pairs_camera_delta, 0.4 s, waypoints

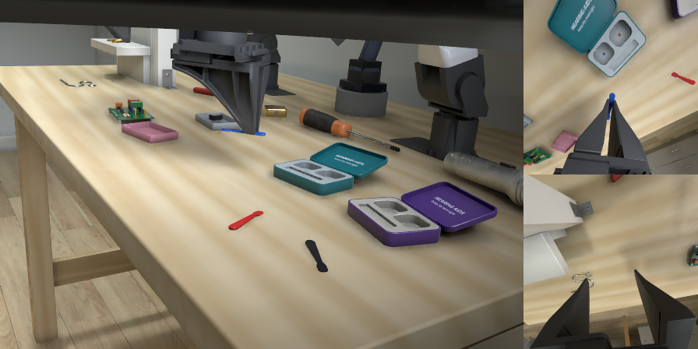R -286 -287 1112, -7 95 32, 45 31 -84, 75. L -11 -60 637, -8 95 31, -34 27 -90, 7. Camera 201, 6 -95 -31

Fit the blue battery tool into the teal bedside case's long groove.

L: position x=+37 y=+6 z=-18 rotation rx=-0.7 ry=+15.8 rz=+5.1 grip=-2
